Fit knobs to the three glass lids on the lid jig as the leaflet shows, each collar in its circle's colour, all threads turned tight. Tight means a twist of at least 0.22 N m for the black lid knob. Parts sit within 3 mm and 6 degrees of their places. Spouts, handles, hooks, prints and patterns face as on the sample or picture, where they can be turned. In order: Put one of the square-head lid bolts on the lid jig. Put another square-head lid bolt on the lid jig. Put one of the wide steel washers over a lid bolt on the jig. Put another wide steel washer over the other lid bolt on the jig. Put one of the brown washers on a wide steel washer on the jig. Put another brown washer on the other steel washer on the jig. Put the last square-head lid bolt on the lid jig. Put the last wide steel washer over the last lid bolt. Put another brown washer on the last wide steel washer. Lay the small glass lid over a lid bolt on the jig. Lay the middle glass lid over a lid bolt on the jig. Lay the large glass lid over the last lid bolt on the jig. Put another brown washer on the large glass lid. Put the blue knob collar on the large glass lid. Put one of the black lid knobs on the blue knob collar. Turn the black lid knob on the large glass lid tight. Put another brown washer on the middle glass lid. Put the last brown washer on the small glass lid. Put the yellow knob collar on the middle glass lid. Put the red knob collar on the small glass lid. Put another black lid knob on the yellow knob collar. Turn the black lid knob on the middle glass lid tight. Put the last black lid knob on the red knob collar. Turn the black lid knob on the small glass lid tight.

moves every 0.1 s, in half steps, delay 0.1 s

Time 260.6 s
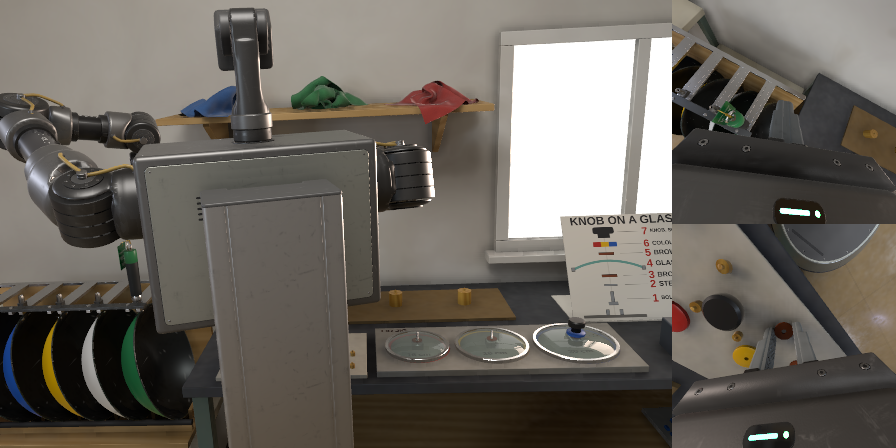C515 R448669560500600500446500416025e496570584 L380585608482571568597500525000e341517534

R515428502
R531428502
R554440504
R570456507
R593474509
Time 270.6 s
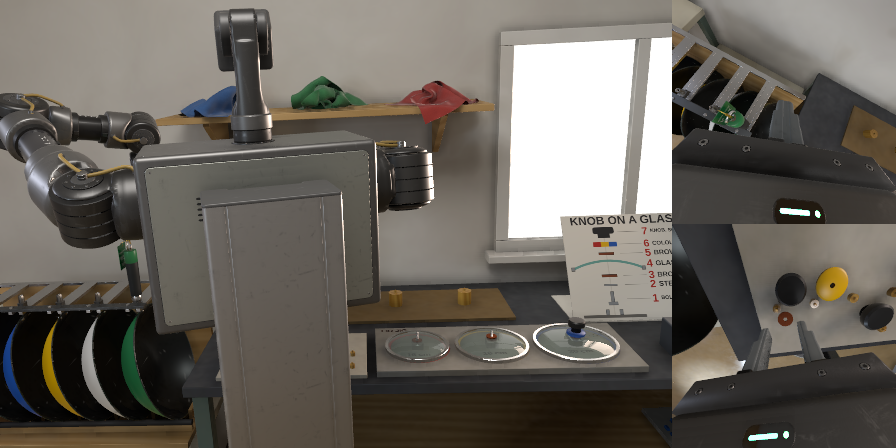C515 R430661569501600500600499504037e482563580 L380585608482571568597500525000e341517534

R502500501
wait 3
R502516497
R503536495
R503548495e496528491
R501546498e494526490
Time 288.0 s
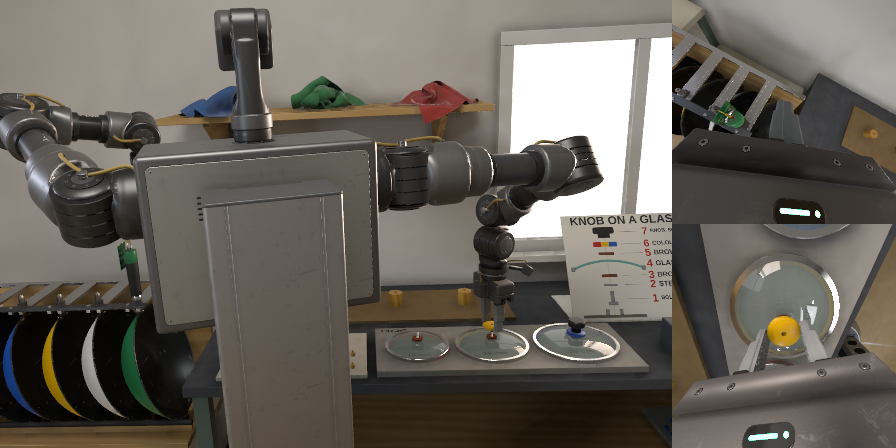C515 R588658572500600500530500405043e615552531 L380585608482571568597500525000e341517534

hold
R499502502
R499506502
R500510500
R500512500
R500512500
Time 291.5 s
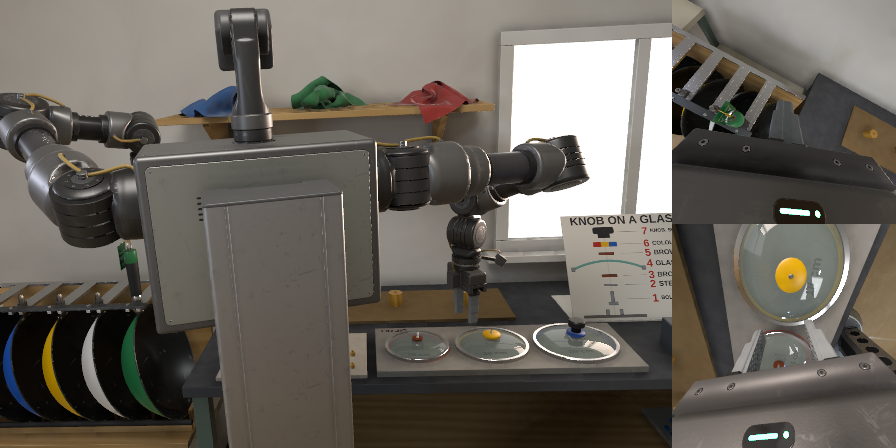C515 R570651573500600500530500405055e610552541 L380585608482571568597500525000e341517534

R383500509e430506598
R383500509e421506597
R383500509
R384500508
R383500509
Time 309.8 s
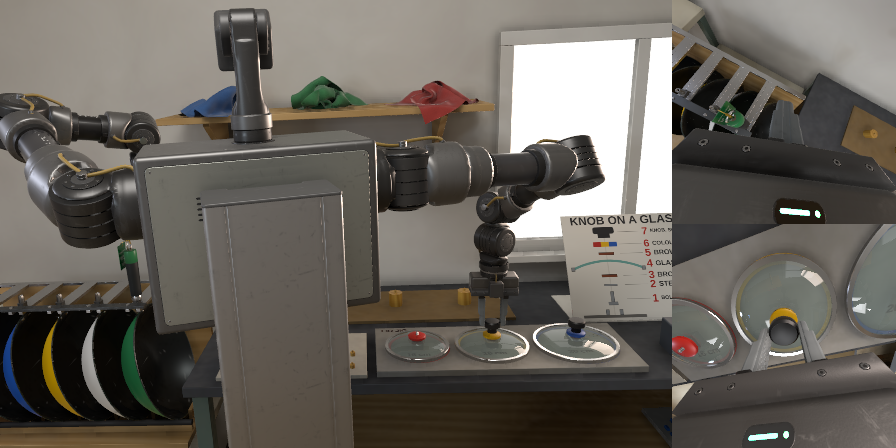C515 R588656572500600500598500481038e615552530 L380585608482571568597500525000e341517534

R500502500500622500500
R500502500500622500500
R500502500500622500500
R500502500500622500500
R500502500500622500500
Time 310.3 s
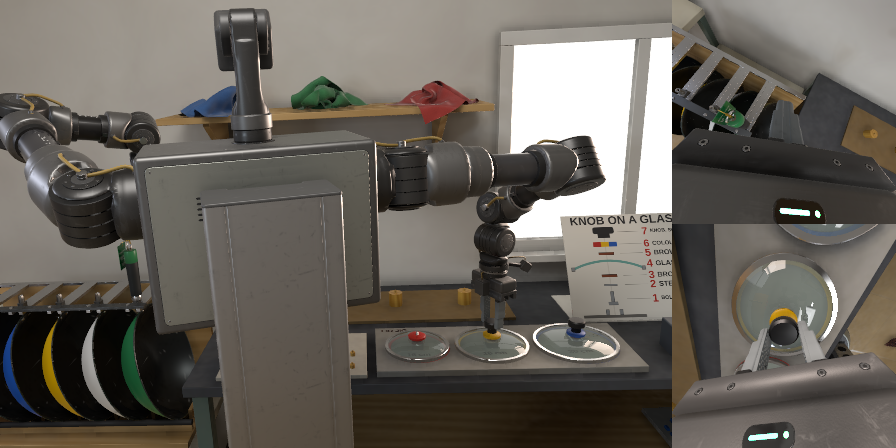C515 R588656572500600500533500406038e615552529 L380585608482571568597500525000e341517534

R500502500498620499500
R500502500498622499500
R500502500500622500500
R500502500500622500500
R500502500500622500500
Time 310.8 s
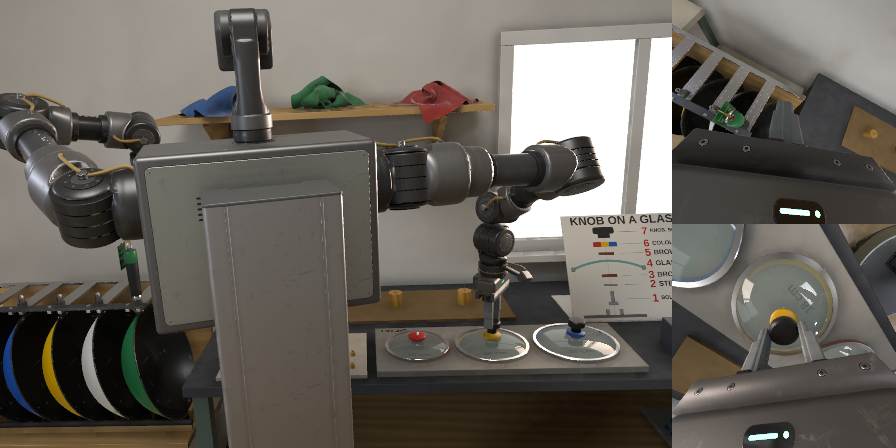C515 R588656572500600500436500423038e615552530 L380585608482571568597500525000e341517534

R500502500500622500500
R500502500500620500500
R500502500499622502500
R500502500499622502500e501496503
R501502498500614500500
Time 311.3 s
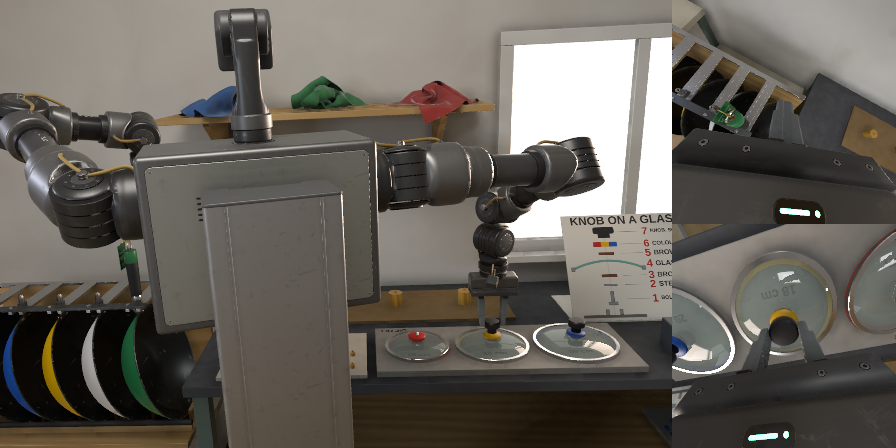C515 R588656572500600500401500516038e615552530 L380585608482571568597500525000e341517534

R498502499500574500500
R498502499500532500500
hold
hold
R500500500500500500500
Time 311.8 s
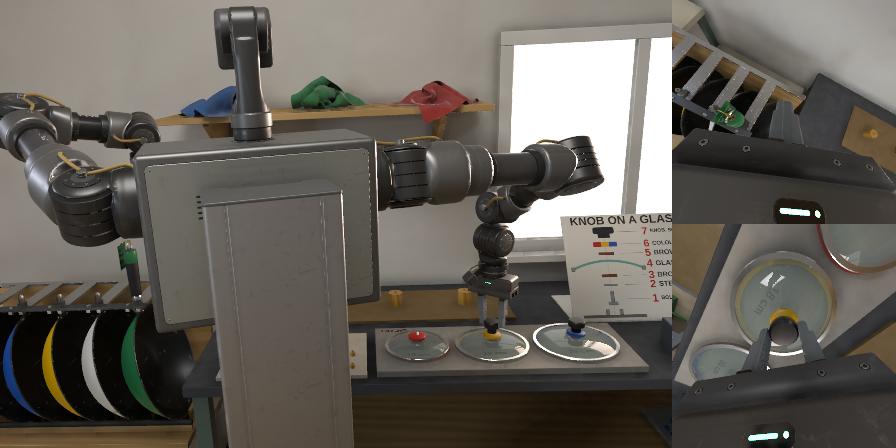C515 R588656572501600500425501566038e615552530 L380585608482571568597500525000e341517534

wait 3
R500502500500494500510
R498502499499482502500
R498502499499446502500
R500500500500408500500
R500500500500388500500
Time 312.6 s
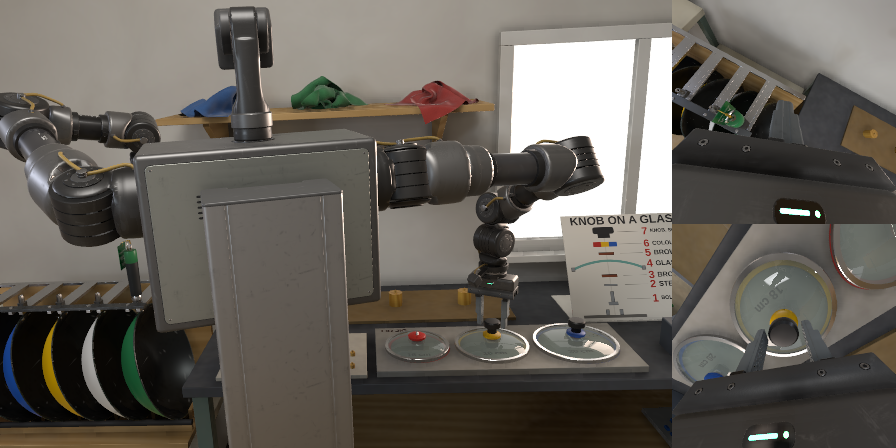C515 R588657572500600500411500545048e615552530 L380585608482571568597500525000e341517534

R500500500500384500500
R498500499500382500500
R500500500500384500500
R500500500500384500500
R501502498500384500500
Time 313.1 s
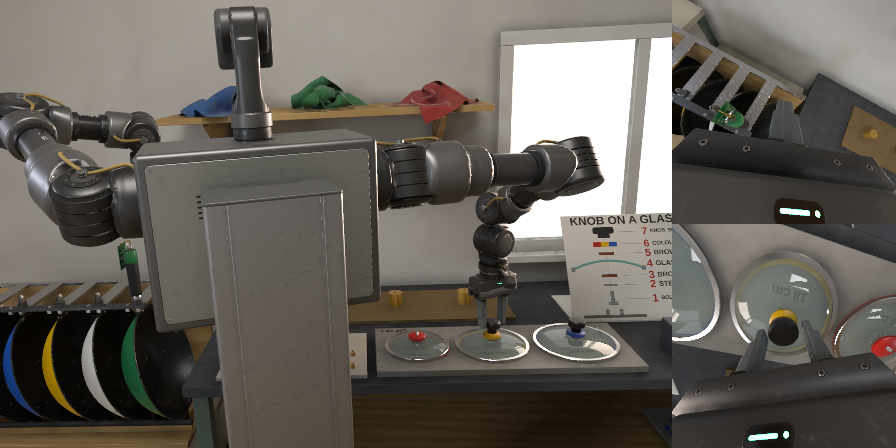C515 R588657572500600500413500450048e615552530 L380585608482571568597500525000e341517534

R499500497500382500500
R500500500500382500500
R500500500500384500500
R500502500500382500500
R500500500500382500500
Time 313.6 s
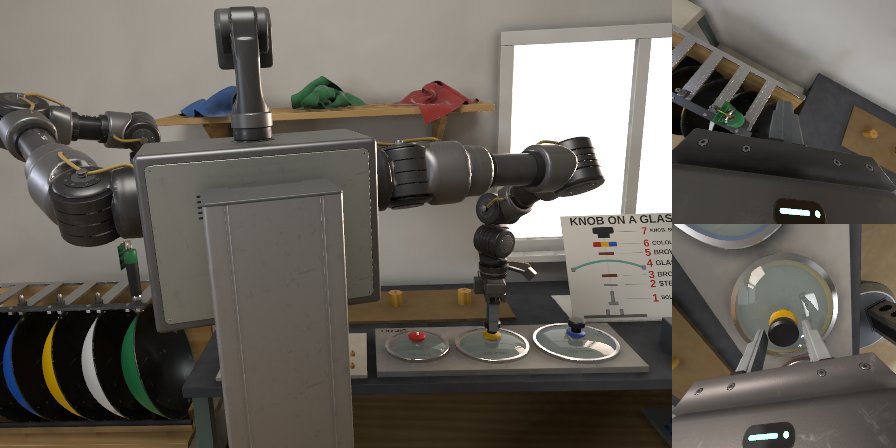C515 R588657572500600500496500400048e615552530 L380585608482571568597500525000e341517534

R500500500500382500500
R501500498500384500500
R501500498500382500500
R500500500500382500500
R500500500500380500500
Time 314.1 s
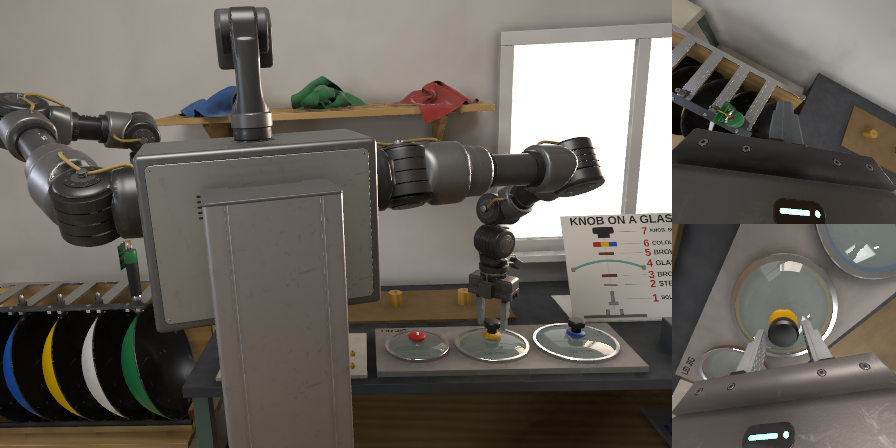C515 R588657572500600500582500443048e615552530 L380585608482571568597500525000e341517534

R500500500500382500500
R500500500500384500500
R500500500500384500500
R500500500500382500500
R500500500500382500500
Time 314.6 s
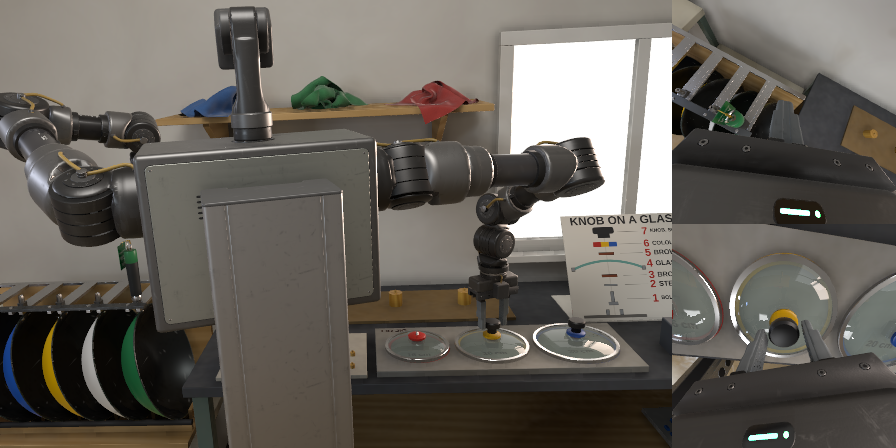C515 R588657572500600500592500539048e615553530 L380585608482571568597500525000e341517534

R500500500500382500500
R498500499500382500500e501496503
R498500499500384500500
R499500502500384500500
R500500500500390500500
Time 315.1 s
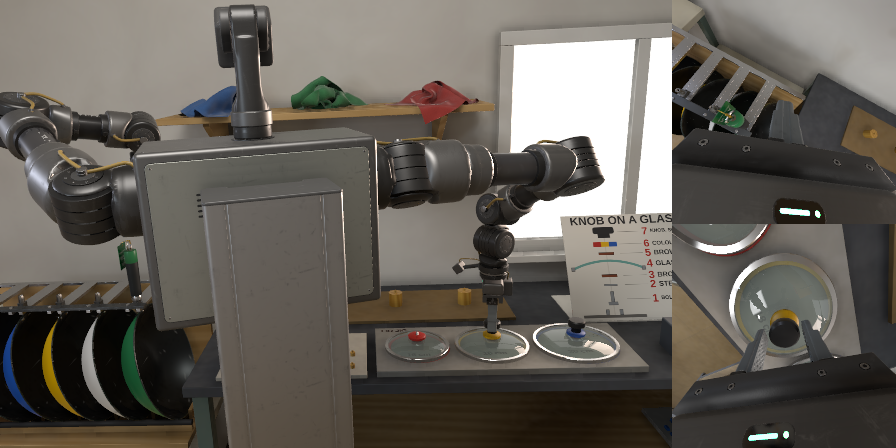C515 R588657572500600500517500599048e615552530 L380585608482571568597500525000e341517535

R500500500499426502500
hold
R501500498500494500500
hold
hold
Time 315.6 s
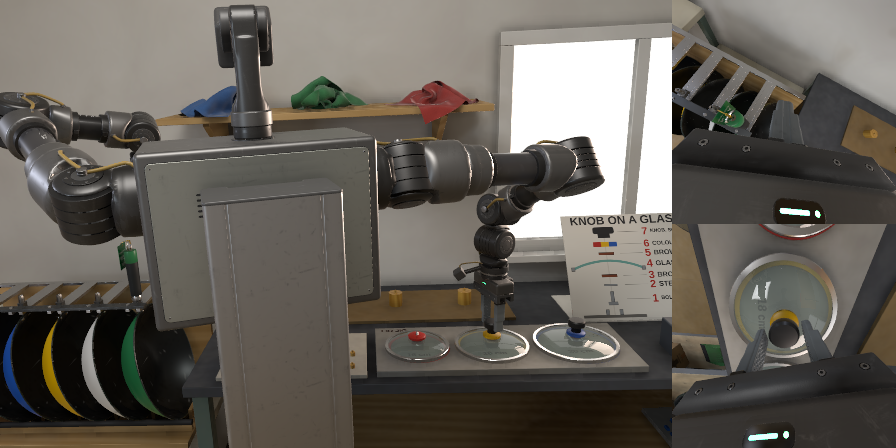C515 R588657572500600500474500597048e615552530 L380585608482571568597500525000e341517535

R500500500500508500460
R500500500500522500460
R500500500500558500460
R500500500500592500460
R500500500500612500500
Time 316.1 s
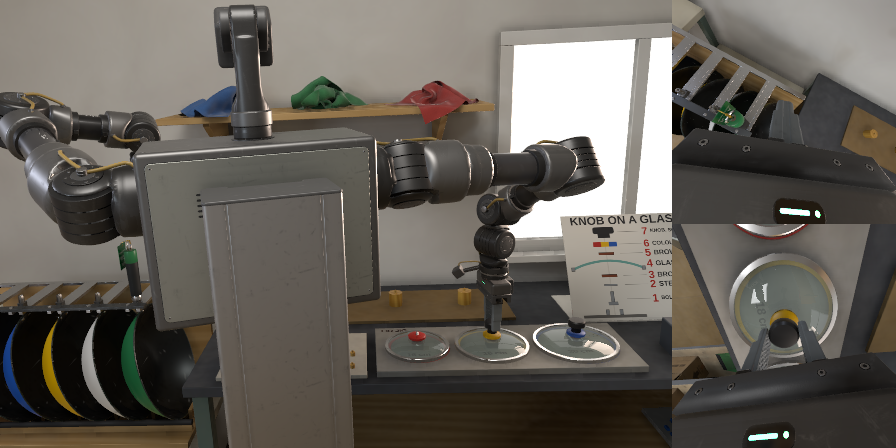C515 R588657572500600500499500600038e615552530 L380585608482571568597500525000e341517535

R500500500500618500500
R500500500500618500500
R500500500500616500500
R500500500500618500500
R500500500500618500500
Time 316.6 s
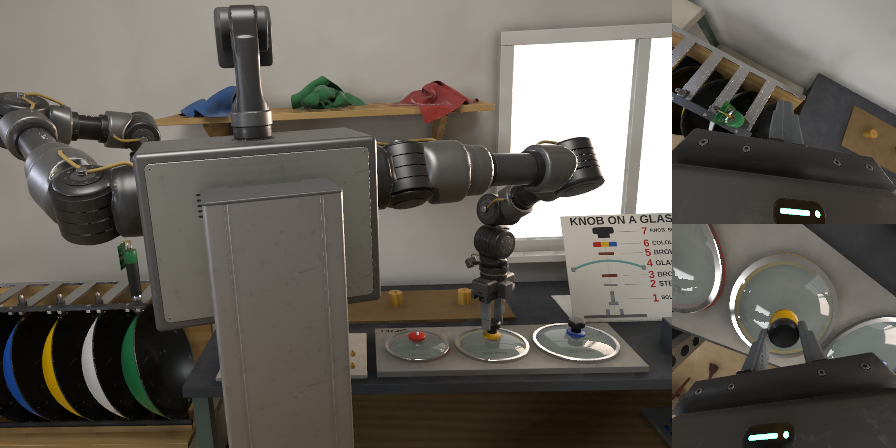C515 R588657572500600500584500555038e615552530 L380585608482571568597500525000e341517535

R500500500500620500500
R500500500500618500500
R500500500500616500500
R500500500500616500500
R500500500498618499500
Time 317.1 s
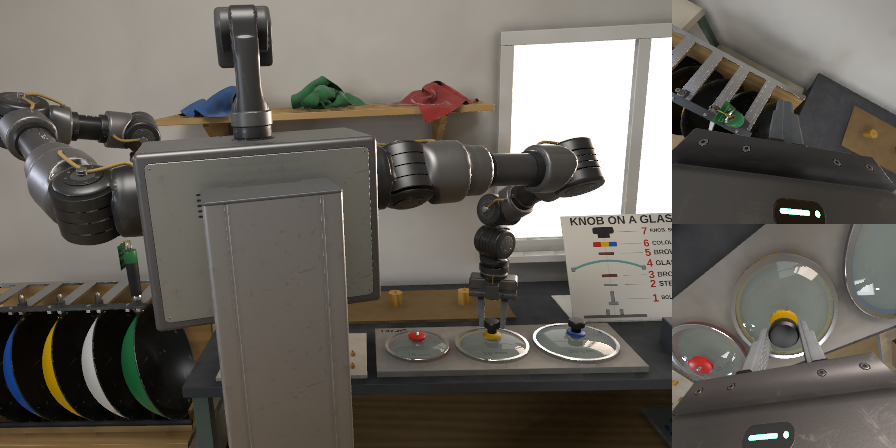C515 R588657572500600500586501449038e615553530 L380585608482571568597500525000e341517535

R498500499498618499500
R498500499500618500500
R499500497500616500500
R499500497500618500500
R498500499500620500500
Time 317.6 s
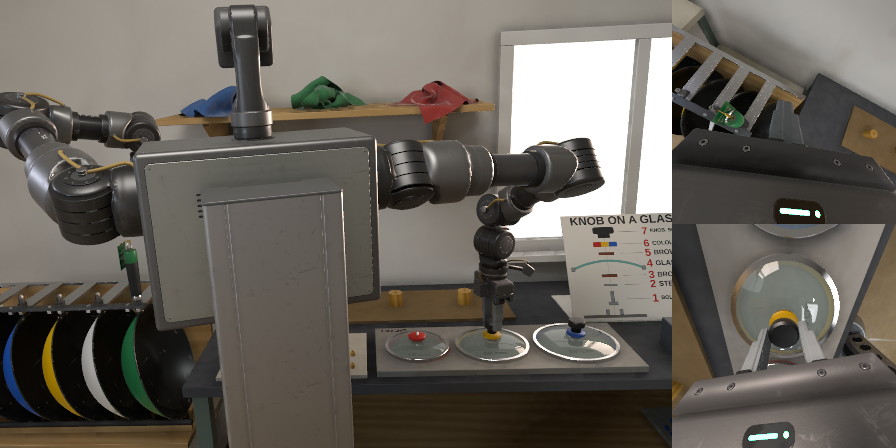C515 R588658572500600500514500401038e615553530 L380585608482571568597500525000e341517535

R498500499499618502500
R500500500499616502500
R498500499499618502500
R498500499500618500500
R498500499500618500500
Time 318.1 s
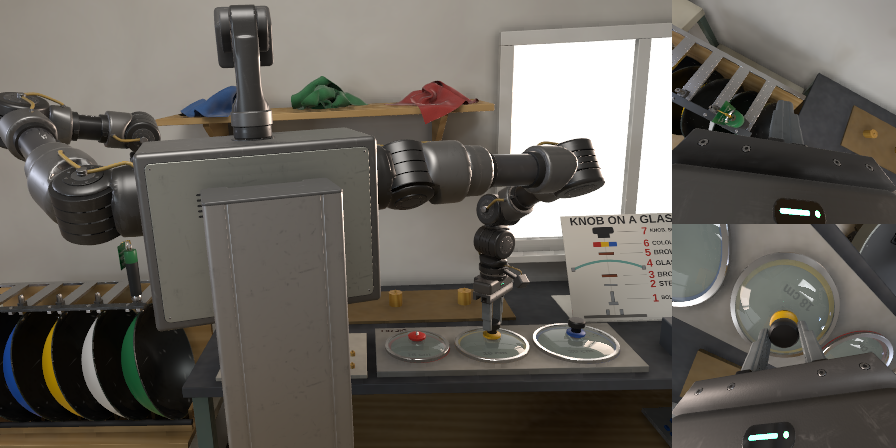C515 R588658572500600500424500435038e615553530 L380585608482571568597500525000e341517535

R498500499499618502500
R500500500499620502500
R498500499500618500500
R498500499500618500500
R498500499500610500500
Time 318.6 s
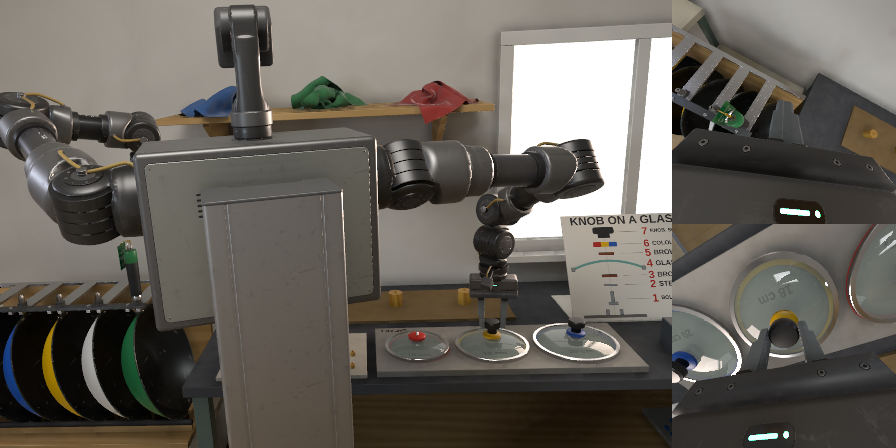C515 R588658572501600500405501530038e615553530 L380585608482571568597500525000e341517535

R500500500502572501500
R500500500502530501500
hold
hold
R500500500500494500510
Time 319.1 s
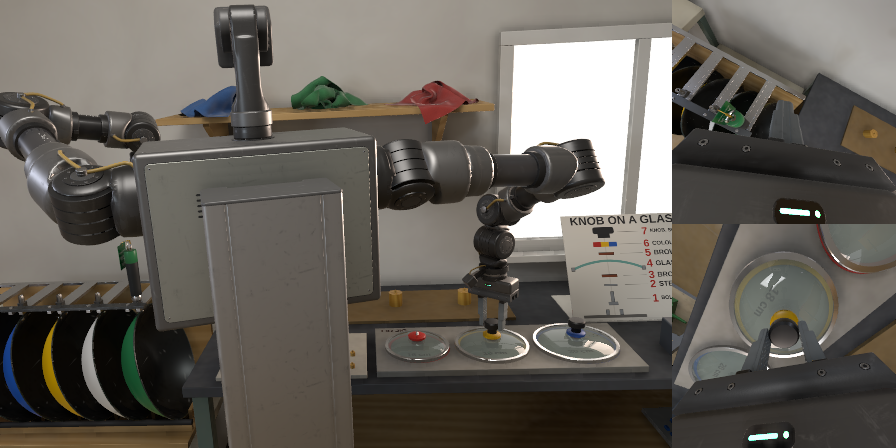C515 R588658572500600500425500567038e615553529 L380585608482571568597500525000e341517535

R500500500500482500500
R500500500500448500500
R500500500500410500500
R500500500500388500500
R500500500500384500500
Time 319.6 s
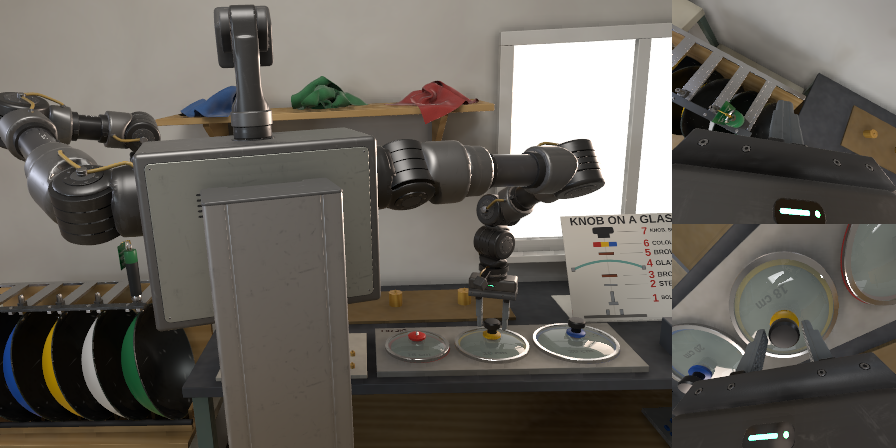C515 R588658572500600500404500529048e615553529 L380585608482571568597500525000e341517535

R500500500500384500500
R500500500500382500500
R500500500500382500500
R498500499500382500500
R498500499500382500500
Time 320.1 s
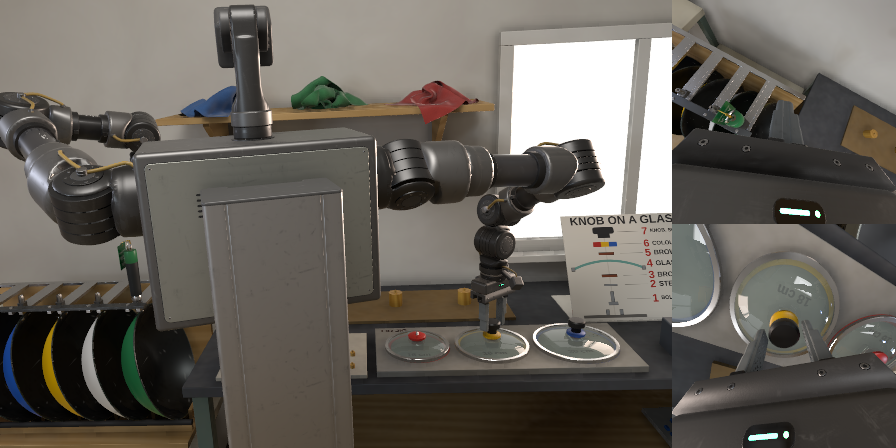C515 R588658572500600500424500435048e615553529 L380585608482571568597500525000e341517535

R500498500500382500500
R500498500501382498500
R500500500501382498500
R500500500500382500500
R500500500500382500500
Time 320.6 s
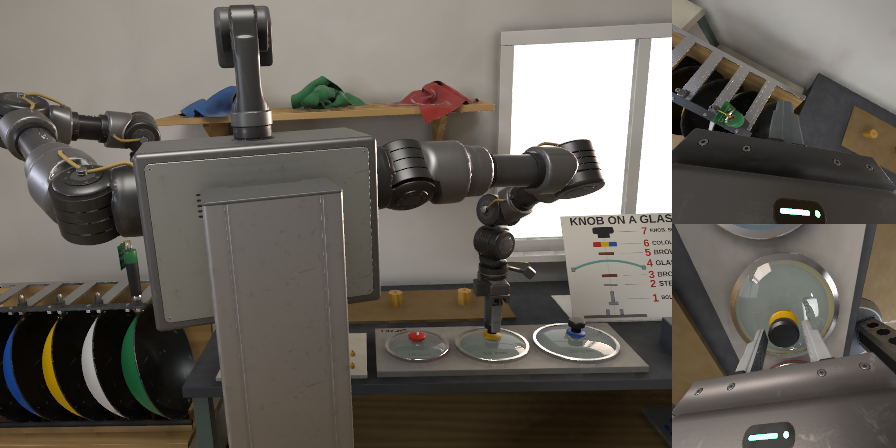C515 R588658572500600500524500403048e615554529 L380585608482571568597500525000e341517535

R500500500500384500500
R501500498500384500500
R500500500500384500500
R500500500500382500500
R498500499500382500500
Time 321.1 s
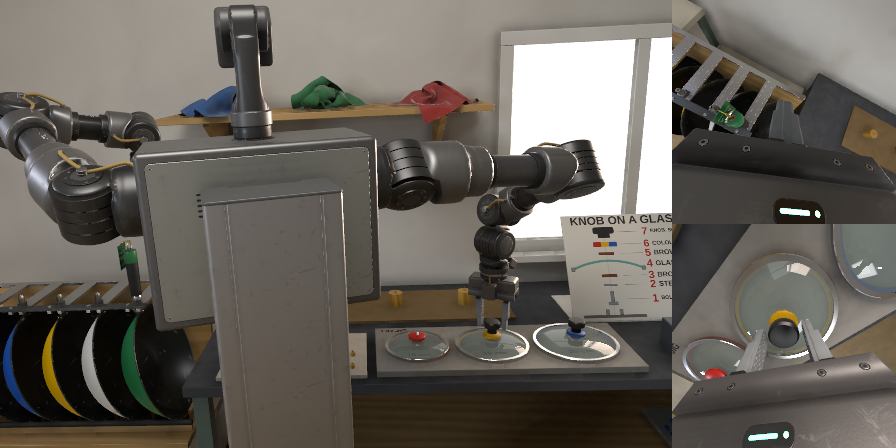C515 R588658572500600500591500458048e615554529 L380585608482571568597500525000e341517535

R498500499500382500500
R500498500500382500500
R500498500500382500500
R501500498500382500500
R501500498500382500500
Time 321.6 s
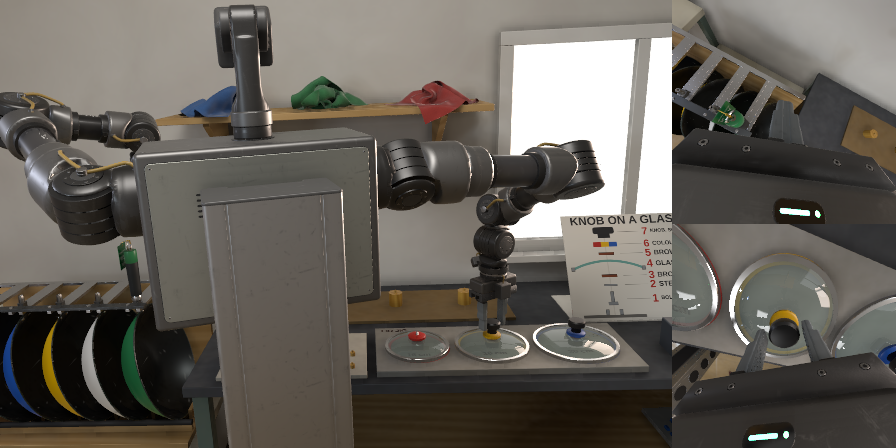C515 R588658572500600500584500555048e615554529 L380585608482571568597500525000e341517535

R500500500500382500500
R500500500500382500500
R500500500500384500500
R500500500500392500500
R500498500500428500500
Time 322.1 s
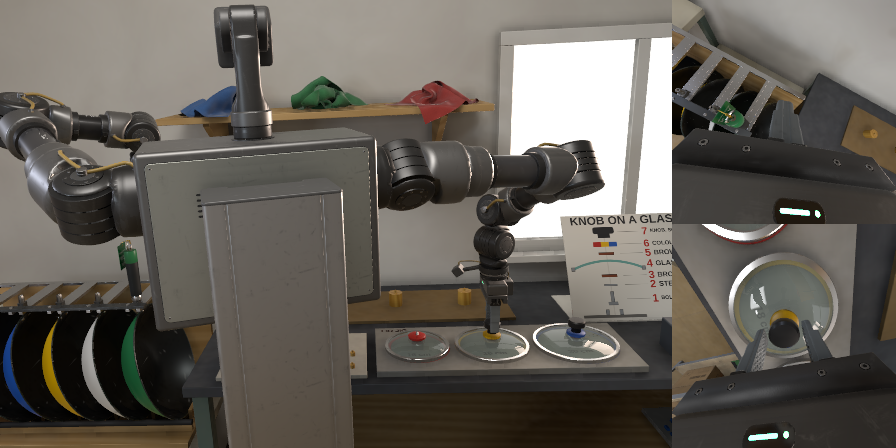C515 R588658572500600500499500600048e615554529 L380585608482571568597500525000e341517535

hold
R500500500500494500500
hold
hold
R498500499500508500460
R498500499500522500460
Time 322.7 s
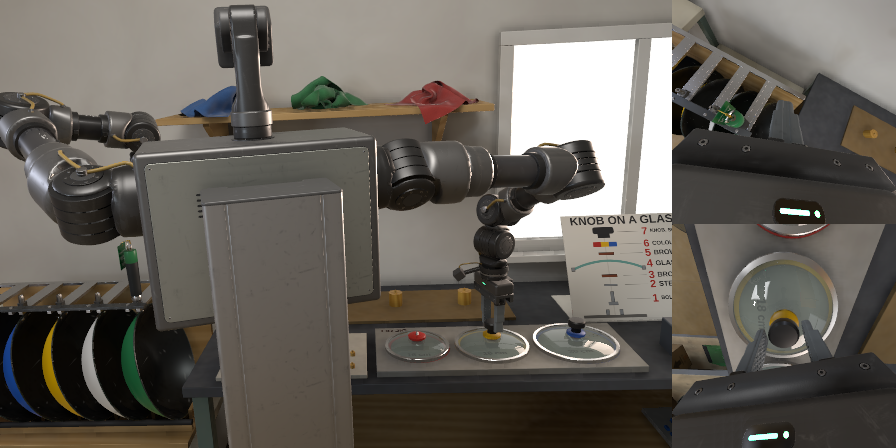C515 R588658572500600500476500597048e615554529 L380585608482571568597500525000e341517535

R500500500500558500460
R500500500500592500460
R500500500500612500500
R500500500500616500500
R501500498500616500500
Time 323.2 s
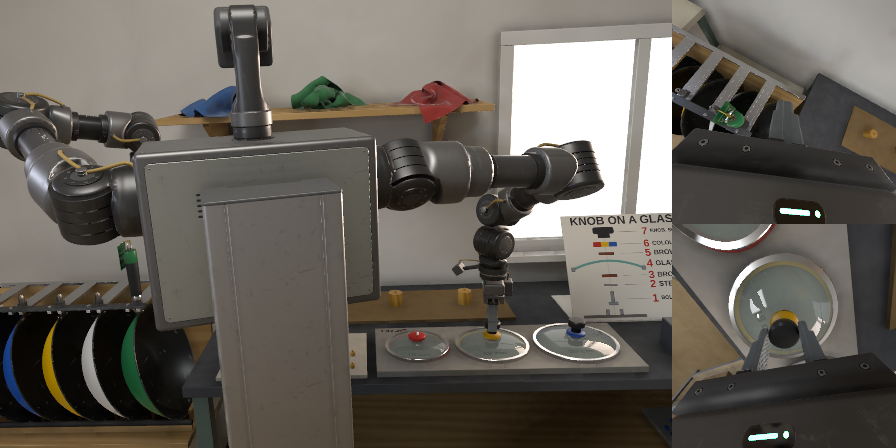C515 R588658572500600500531500595038e615554529 L380585608482571568597500525000e341517535

R501500498500616500500
R501500498500618500500
R501500498500618500500
R498500499500618500500
R498500499500616500500
